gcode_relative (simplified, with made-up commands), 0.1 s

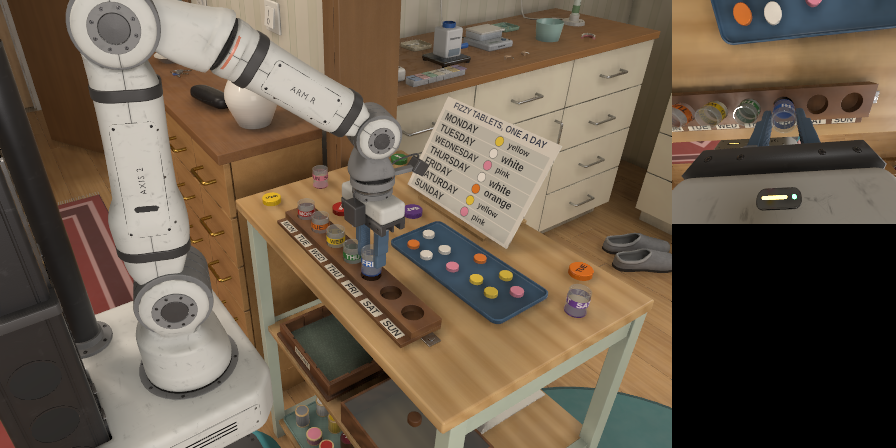R 373 -93 66, 0 0 -100, 0 -100 0, 34. Base. Camera -87 -713 627, 45 71 -54, 84 -54 -2

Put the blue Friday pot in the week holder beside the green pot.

G91 G1 X0.2 Y0.3 Z-1.5 A0.0 B0.0 C0.0 S28.2
